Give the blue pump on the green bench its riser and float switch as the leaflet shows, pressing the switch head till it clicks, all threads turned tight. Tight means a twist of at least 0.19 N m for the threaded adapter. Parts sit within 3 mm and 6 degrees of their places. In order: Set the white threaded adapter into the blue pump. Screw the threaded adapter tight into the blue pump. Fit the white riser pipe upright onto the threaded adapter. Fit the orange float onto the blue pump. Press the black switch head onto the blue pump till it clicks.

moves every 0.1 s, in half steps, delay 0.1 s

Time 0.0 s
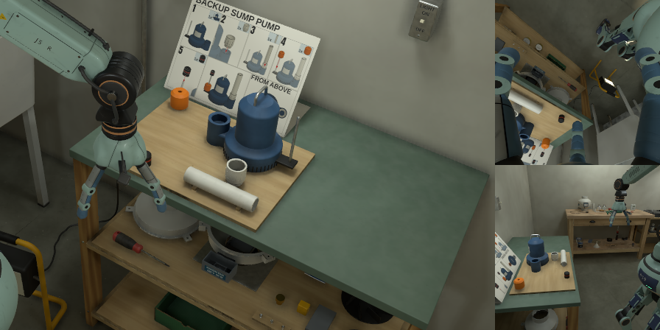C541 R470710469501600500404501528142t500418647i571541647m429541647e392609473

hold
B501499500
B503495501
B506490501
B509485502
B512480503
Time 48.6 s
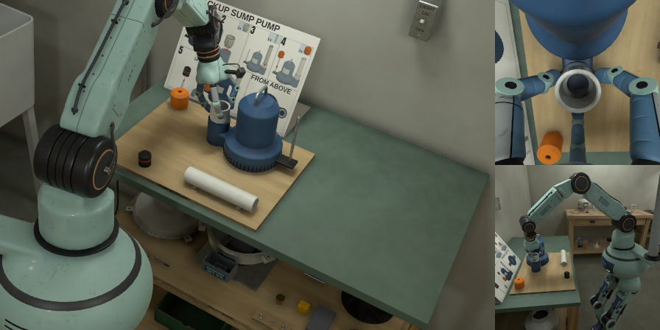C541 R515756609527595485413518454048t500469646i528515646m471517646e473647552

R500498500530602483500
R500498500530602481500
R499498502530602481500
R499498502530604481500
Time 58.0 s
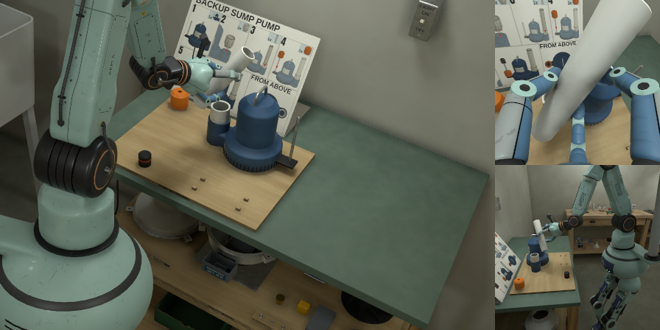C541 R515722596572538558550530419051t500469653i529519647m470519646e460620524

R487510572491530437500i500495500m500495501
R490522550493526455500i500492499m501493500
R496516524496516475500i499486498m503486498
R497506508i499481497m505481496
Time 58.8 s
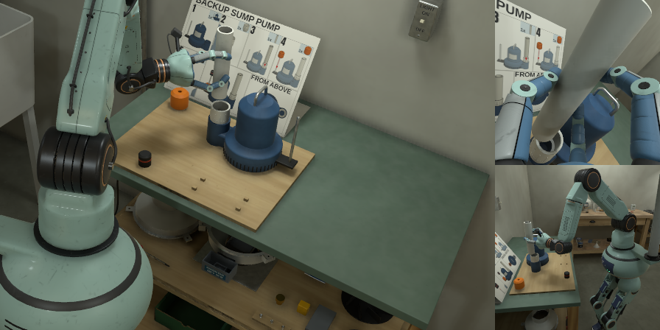C541 R513722611593500537537500407052t500469653i530518647m470518647e454643553

R509512476i498499500m501499500
R507516479i497499500m502498501
R505518487i497496499m503496500
R502520494i497488498m505488499
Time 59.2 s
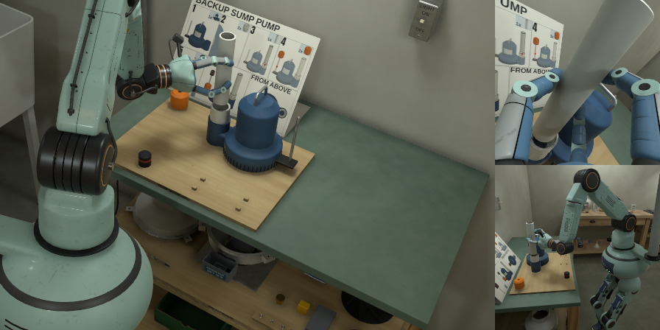C541 R515725608593500538538500407053t500473652i530523647m469523647e455644554

R501520498i497481497m507482497
R500524500i495478496m508477494
R500526500
R500526500
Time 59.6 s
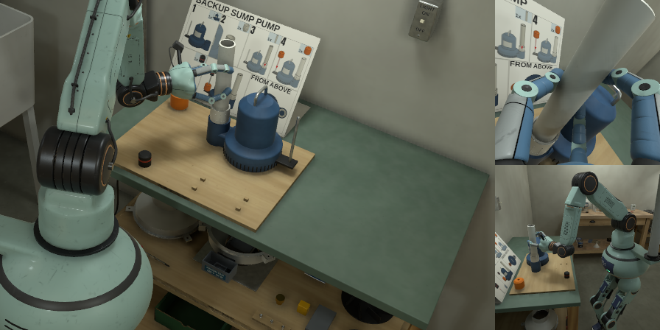C541 R515729607593500538538500407052t500471653i530520647m470520647e456647556

R500526500i499497499m501496499
R500528500i498496499m501495499
R500526500m501492499
R500514500i497488498m503486498
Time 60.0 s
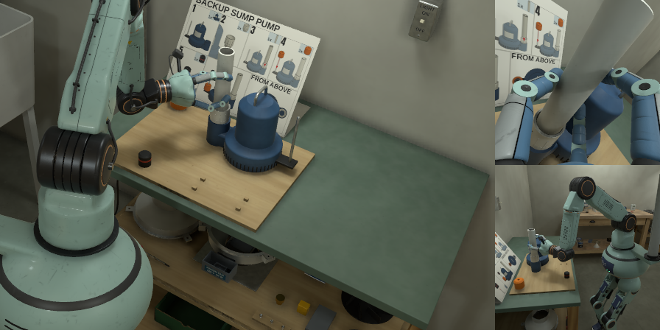C541 R515735607593500538538500407052t500472652i530522647m469522647e456652559

R501510498i495483497m502481498
Ri492479495m502480497
hold
Rt500516496i497498500m498498500
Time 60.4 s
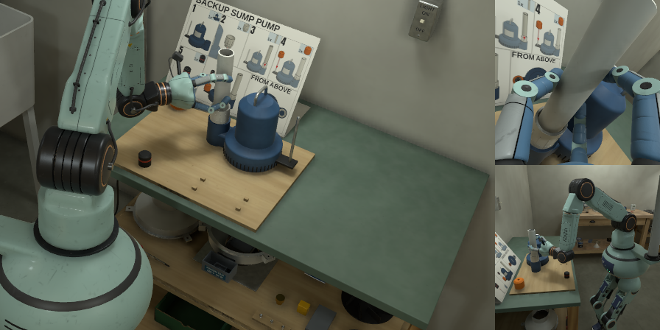C541 R515736607593499537537501407051t500471653i533520647m473520647e456654560

Rt500507499i499501500m499500500
R497508501t500500499i501502500m499501500
R496506499t500497499i503500500m496500500
R492502497497498501500t500495499i504501500m494501500
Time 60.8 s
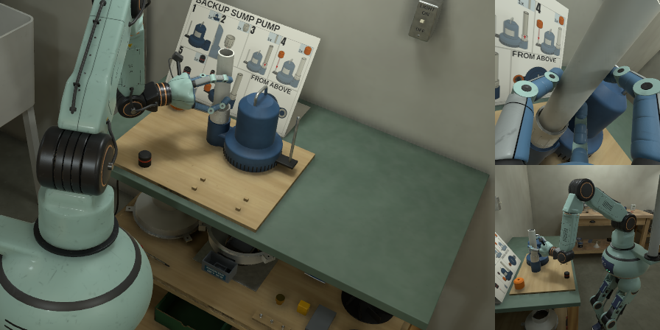C541 R515737607593499538538500407054t500470653i534522647m473522647e456654560

R476500489493494502500t500480494i514506499m483505500
R454498481486486503500t500476493i520510499m474510499
R435496481467468516500t500486495i515508499m483506499
R426494488446452525500t500498499i505502499m496501499
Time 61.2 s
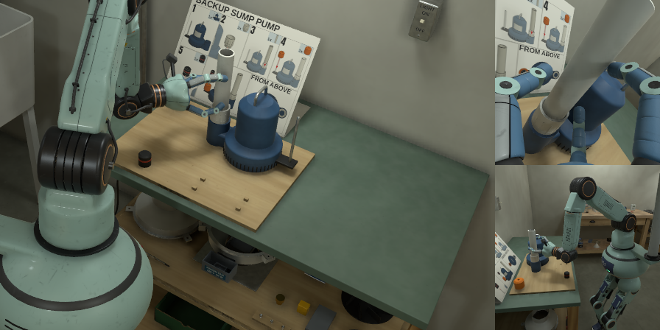C541 R509737605590503543543496410086t500452648i546527647m457527647e453651559

R431494509437444526500t500503501i497498500m505496500
R445496533439438522500t500503500i493496500m508495500
R462496552441434515500t500502500i492495500
R474496559443432505500i493496500
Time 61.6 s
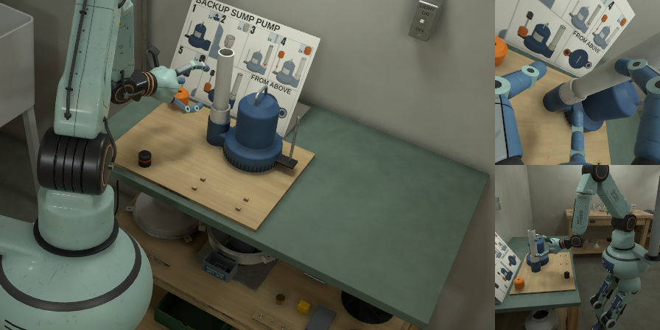C541 R494737608566539565575473440090t500450647i549529647m454526646e453631541

R485496558448434498500
R490496556450436497500
R496496547460448498500
R497498537470460500500
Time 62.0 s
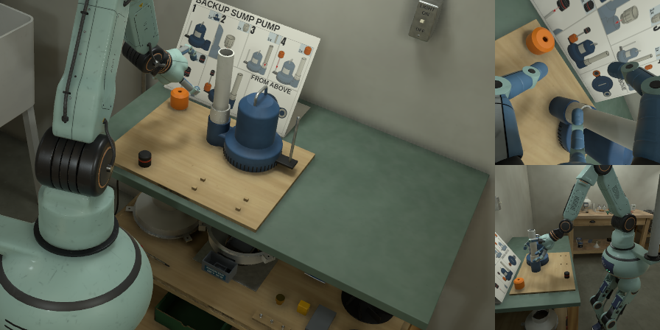C541 R489738620534566567591459494082t500451647i543525647m457525646e459624532

R498500529478472501500
R498500523485480501500
R497500520487484502500
R497500520489484502500
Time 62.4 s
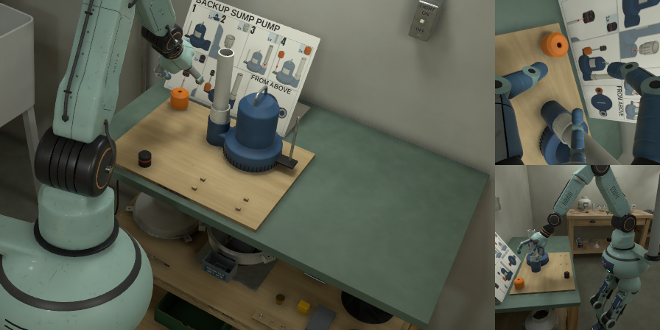C541 R488738626519577561589460522082t500451647i542525647m457525646e462625533

R496500522489482502500
R496502522489480502500
R497506526484474503500
R497508533480464501500
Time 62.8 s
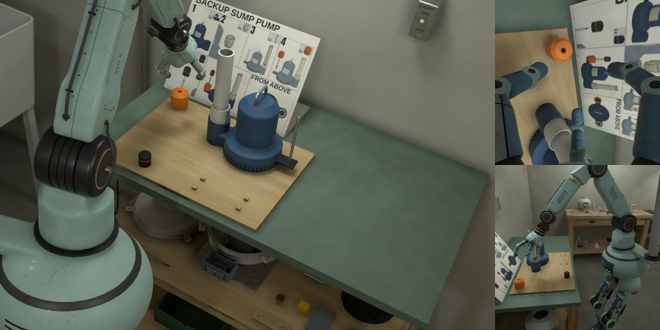C541 R488739630511583555585464537082t500451647i542525647m457525646e463628535

R498516542474446495500
R496524545470432489500
R496532541467428486500
R495540537466428483500
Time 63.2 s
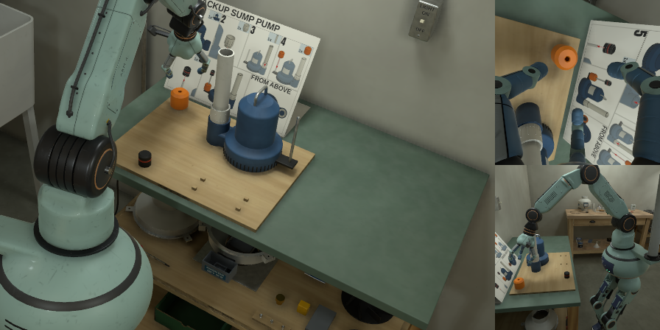C541 R486743638496592539563472572082t500451647i542525647m457525646e467637545

R496548528466432481500
R497554520466436481500
R497552514469448485500
R499544508476464489500
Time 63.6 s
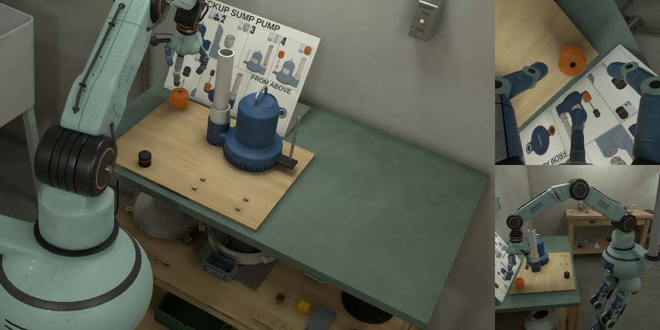C541 R486753644496599511514490598082t500451647i542525647m457525646e468657560

R499526502488480493500
hold
hold
hold
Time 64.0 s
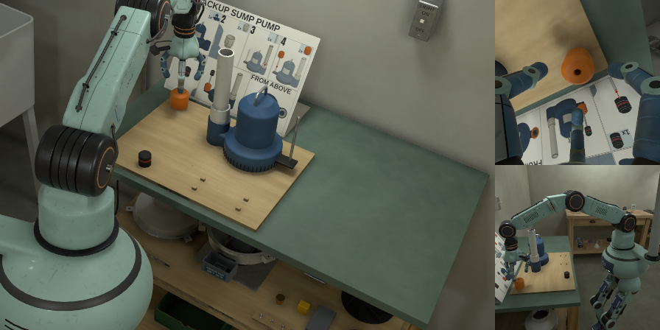C541 R486759644500600499496501600082t500451647i542525647m457525646e468667565

R497516501t500505500i496497500m504497500
R496532501
R496542499t500505500i496497500m504497500
R499542497t500505500i496498500m504498500
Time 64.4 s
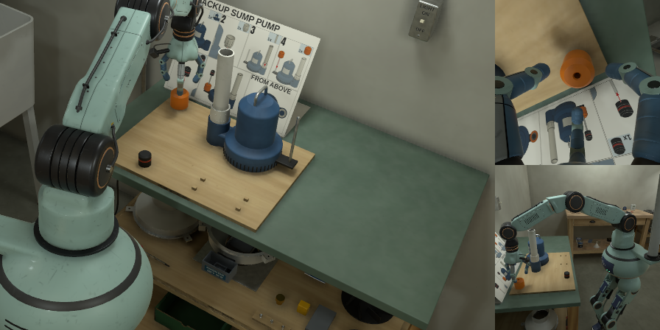C541 R485762644500600500496500600075t500455647i540523647m460523646e467669566

R501538498t500505500i495498500m504498500
R500530500t500505500i495498500m504498500
R500518500t500505500i495497500m504498500
Rt500505500i496497500m504498500
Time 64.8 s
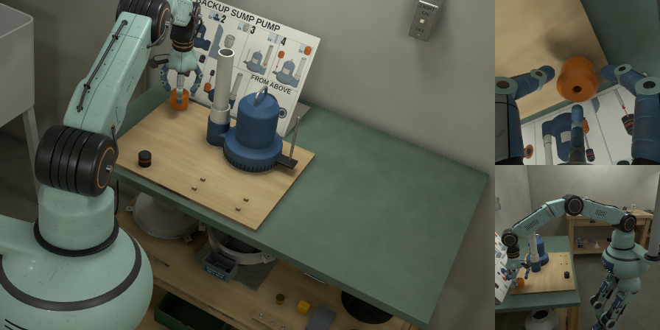C541 R485770644500600500496500600064t500461647i535520647m464520646e468672567

Rt500505500i496497500m504498500
Rt500505500i495497500m504498500
Rt500505500i495497500m504498500
Rt500505500i495497500m504498500
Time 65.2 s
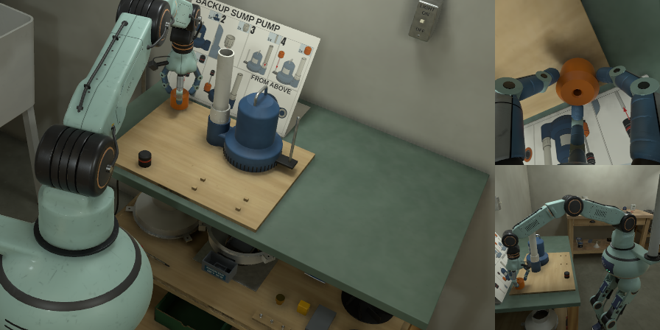C541 R485771644500600500496500600053t500467647i530517647m469518646e468673567

Rt500499500i500500499m504498500
Rt500502499i496498498m502499499
Rt500506498i492495497m506496498
Rt500510497i488493496m510494497
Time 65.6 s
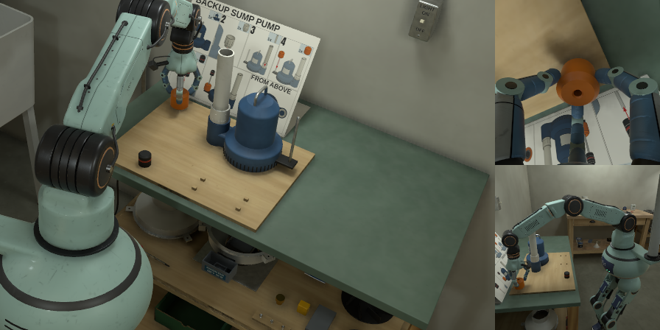C541 R485771644500600500496500600049t500468647i528516646m471517646e468673567

R500496500t500510497i488493496m511494497
R502474501500498500500
R508448501500494500500
R528424499500488500500
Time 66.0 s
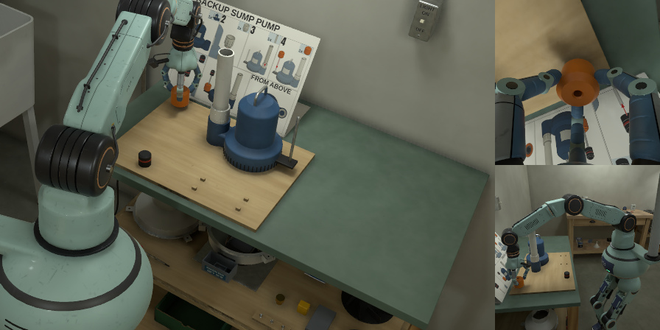C541 R485767644500600500495500600047t500469646i527516646m472516646e468672567

R546412497500484500500
R562412493500480500500
R572418488500476500500
R580424480499474502500
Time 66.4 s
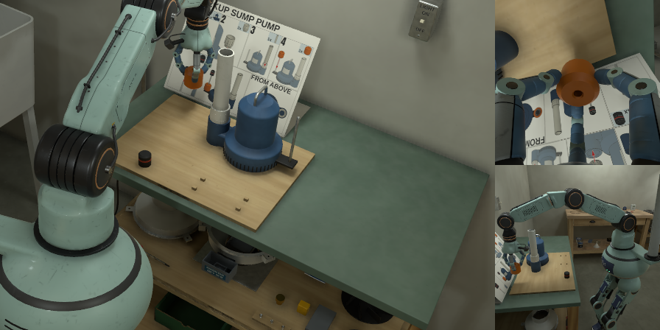C541 R496749643500600500482500598047t500469646i527516646m472516646e471665563

R582430474498472499500
R584436469498472499500
R586438463500470500500
R586440457500468500500
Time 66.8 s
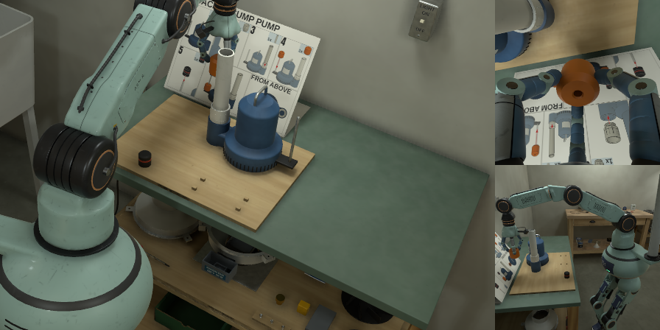C541 R514734637500600500462500592047t500469646i527516646m472516646e479661559

R583446453500468500500i489492496
R582448449500470500500
R582452445498470499500
R582454438498468499500
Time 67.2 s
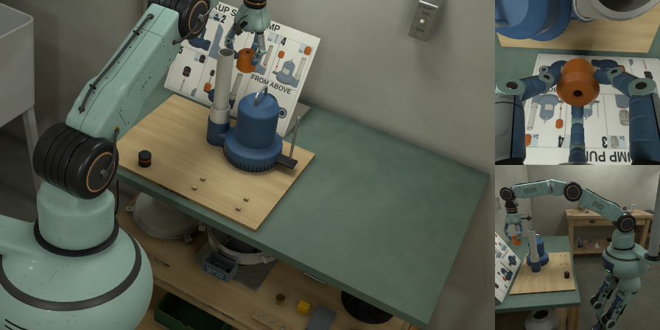C541 R532722627500600500441500581047t500469646i527516646m472516646e487657552

R580458433500468500500
R576462430500470500500
R574466425498472499500
R570474419498474499500
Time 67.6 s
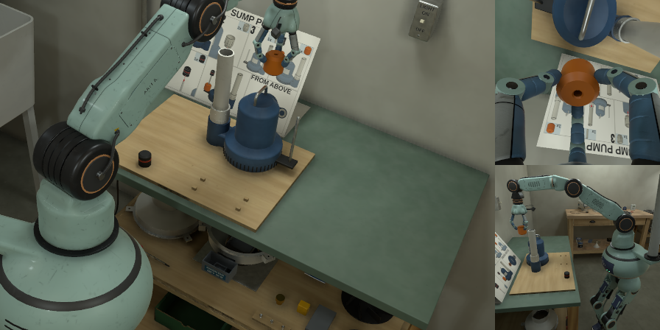C541 R549713612500600500424500565047t500469646i527516646m472516646e495653545

R565488415500476500500
R553514419500478500500
R539540427500482500500
R521550452500488500500
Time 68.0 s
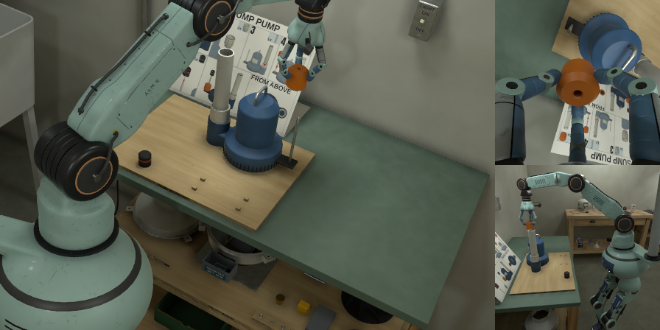C541 R562713594500600500414500550047t500469646i527516646m472516646e499646535

R508546477499492497500
R502526494
R500508500
R500500500500500500500
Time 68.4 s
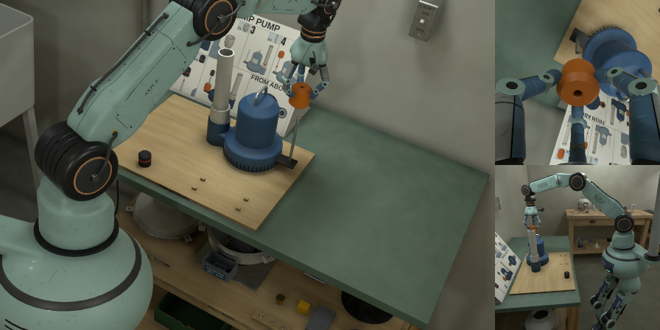C541 R564721589501600500411501546047t500469646i527516646m472516646e500644532

hold
R499500497i490493497
R500506483t500508498i491494498m509495497
R501510467501500498500t500507498i492494498m508495497
R501514467m507495498
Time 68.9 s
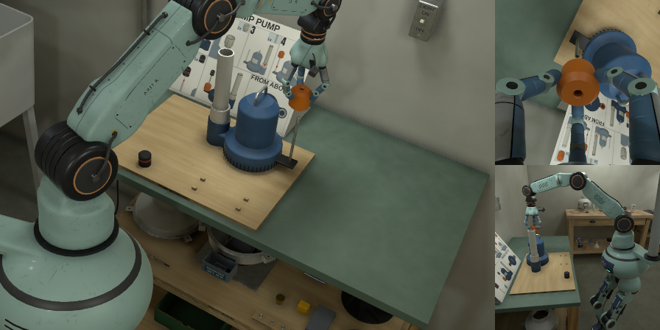C541 R564722587501600500411501546048t500469646i528516647m472517646e500643532

R502518477501500498500
R502522490t500506498i492495498m506495498
R501522498
R500528500i493495498m506496498
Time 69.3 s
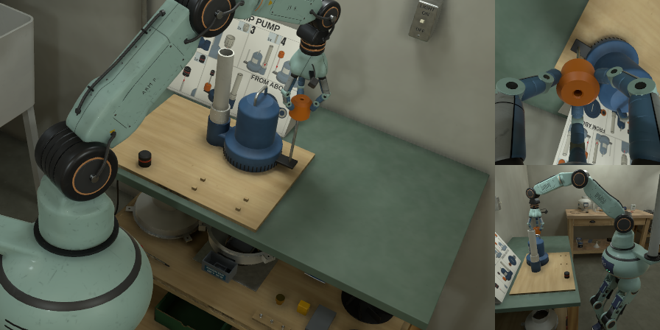C541 R565726583502600500411501546048t500469647i528516647m472516646e499640529

R500536500
R500542500
R500544500501500503500
R503544499505500510500
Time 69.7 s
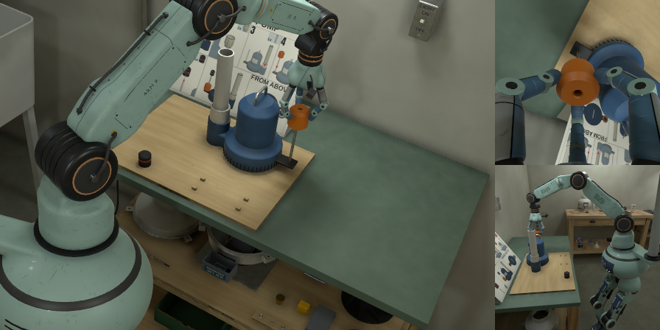C541 R565734583501600500411501546048t500469646i528516647m472516646e500643530

R505542498508500518500
R505538498511500523500
R505536498514500526500
R504538499515500529500
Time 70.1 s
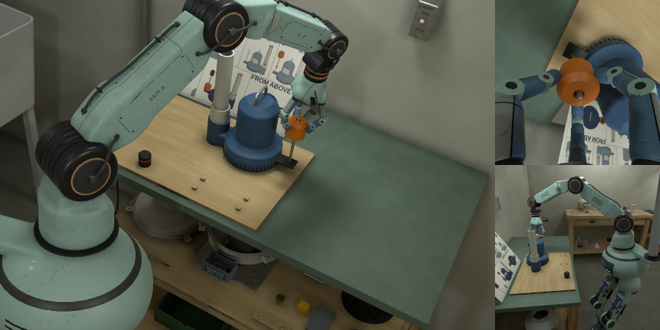C541 R565743582488599506412486545048t500469646i528516647m472516646e506649531

R507538498513500528500
R505540498514500526500
R505540498516500527500
R505542498516500527500
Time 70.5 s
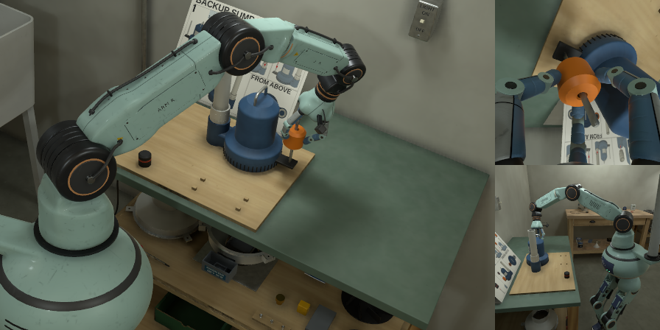C541 R566751582469594516417465543049t500469646i529516648m472517646e516660530

R505544498514500526500
R503544497510502519500
R500542500505500510500
R500538500
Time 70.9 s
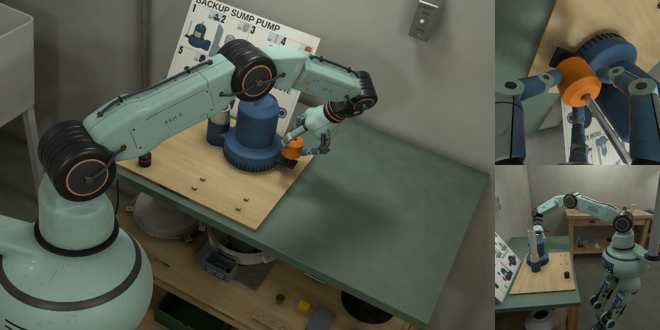C541 R566760582455586523423450539050t500470645i530518648m471519647e523674528

R500534500
R498528499t500504500i490493496m507493497
R497524501
hold
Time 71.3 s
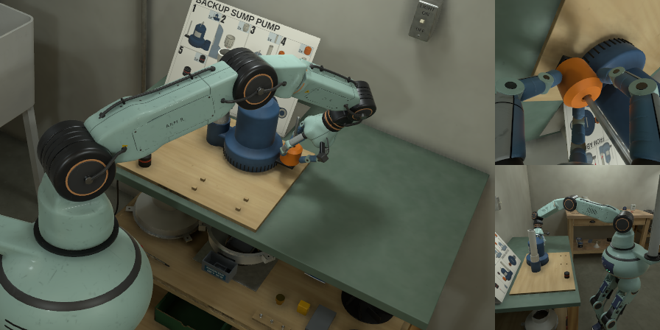C541 R566765582454586523423449539051t500470646i529519647m470519647e525679528

R499512502
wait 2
Rt500502500i495497499m504497499
R499502502t500499500i500500501m501500500
Rt500498500i502501500m498501500
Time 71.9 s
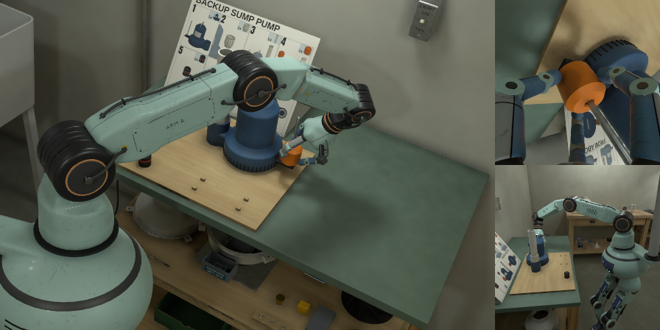C541 R566767582454586523424449539052t500469646i530518647m469518647e525680528

R500496500t500496500i503502500m496502500
R503474499t500493500i505502499m494503500
R504446495t500493500i503502499m496502500
R496420488501494496500t500496500i501501499m499500500
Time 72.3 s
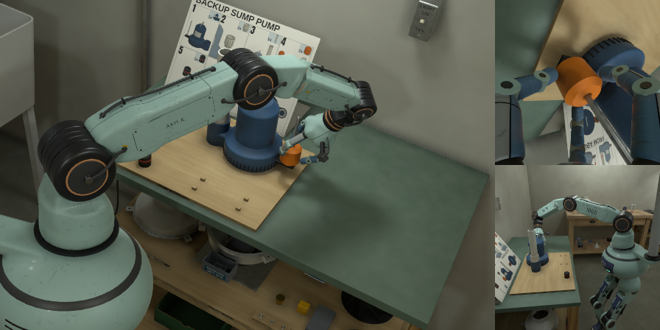C541 R567763582454586523424448539062t500463646i534520647m465520647e525679528

R484402479503488491500m501499500
R465400473503484486500
R446408466503482486500i500499500
R426424463504478484500m501500500
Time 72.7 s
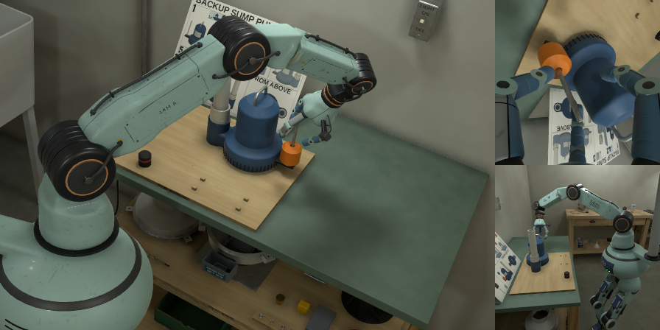C541 R562743577459589522417454531064t500460646i534520647m465520647e518660525

R413442464502476484500
R401460468500474483500
R391478473500470481500
R389494477500470481500
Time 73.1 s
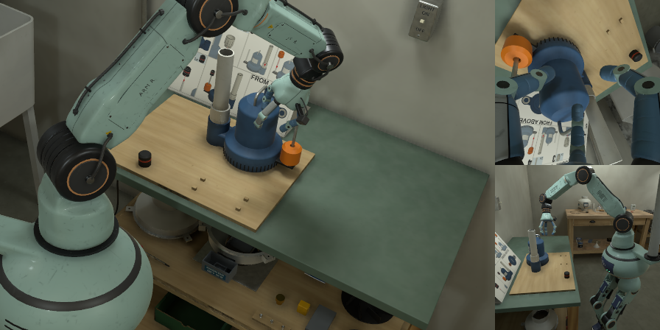C541 R542732569468593517407465514064t500460646i535520647m465520647e500635520

R389504483500470481500
R389514490498468482500
R389522494498468482500
R390530498498468482500
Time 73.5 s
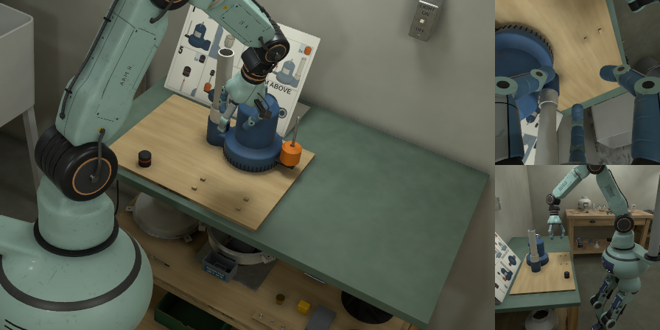C541 R519734566478597511403479492064t500460646i535520647m465520647e481622516

R390534503497470484500
R397538509497472486500
R398540512497472486500
R398544518497474486500
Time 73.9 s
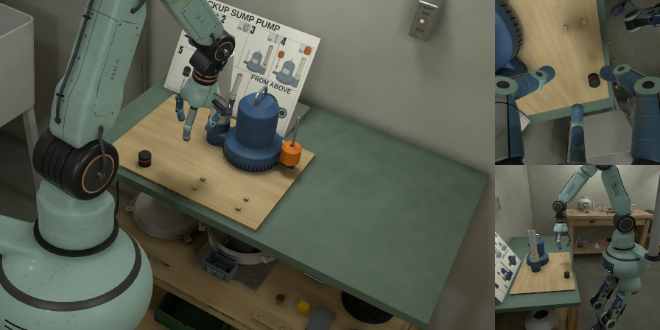C541 R496742567489599505405491471064t500460646i535520647m465520647e469617515

R400548523496476488500
R409550529495478490500
R416552533496482492500
R439546527498488495500
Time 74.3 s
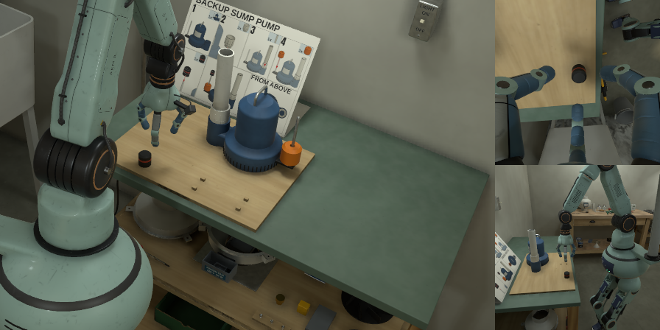C541 R475753572498600500411498454064t500460646i535520647m465520647e461619522

R463536519499492497500
R484520509
hold
hold
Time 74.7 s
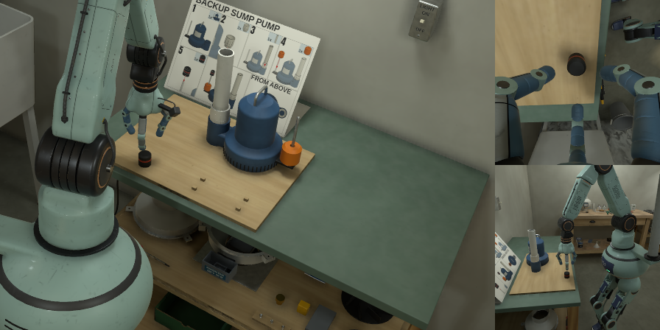C541 R468759576500600499413500450064t500460646i535520647m465520647e459623531

R500500500
R500504500t500505500i495498500m504497500
R500524500
R502544501t500505500i496498500m505497500
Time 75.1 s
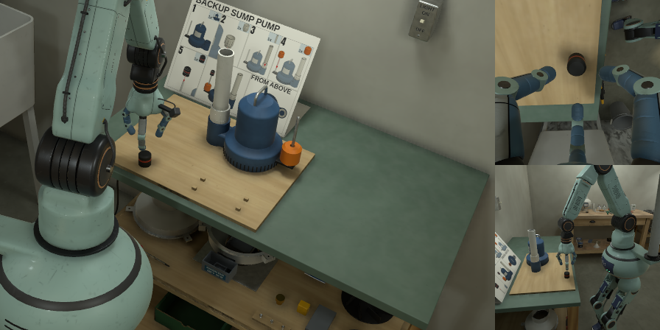C541 R468761576500600499413499450057t500464646i531518647m468518647e459624532

R501554503501500498500t500505500i496497500m505498500
R501556503t500505500i496497500m505498500
R500552500t500505500i496497500m505498500
R500540500502500501500t500505500i496498500m504497500
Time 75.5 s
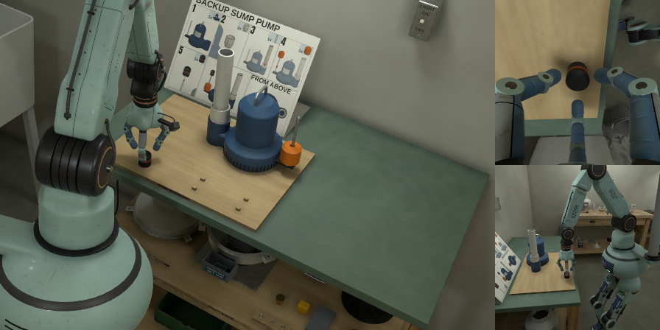C541 R468772576500600499413500450046t500469646i527516647m473516647e460630539

R500522500t500505500i496498500m504497500
R501508498t500505500i496498500m504497500
Rt500505500i496498500m505497500
R500500500t500504500i496498500m505498500
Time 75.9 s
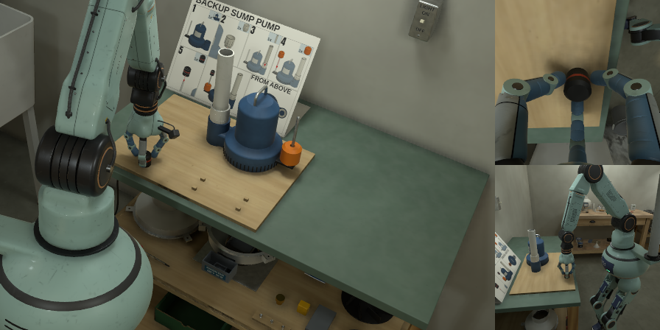C541 R468776576500600500413500450035t500476646i523513647m478513647e461634543

Rt500505500i496498500m505497500
Rt500501499i498499499m502499499
Rt500510495i486492493m513492493
Rt500520490i475485485m525485484
Rt500526486i468482478m532482477
